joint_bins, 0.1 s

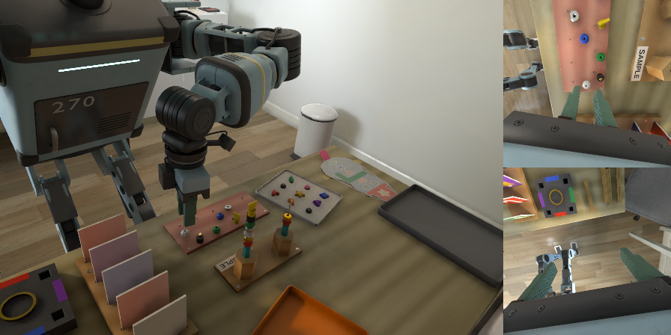R joints 37 117 23 124 128 -95 40, 342 -363 273, 0 0 -100, 0 -100 0, 110. L joints 129 13 -98 92 -84 83 -27, 496 1 65, -1 0 -100, 96 -27 0, 24. Torso joints 319. Base. Camera 921 -275 507, -58 60 -55, 67 74 9

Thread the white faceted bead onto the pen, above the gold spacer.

128 128 128 128 128 128 128 255 127 128 127 128 127 127 129 56 128 128 128 128
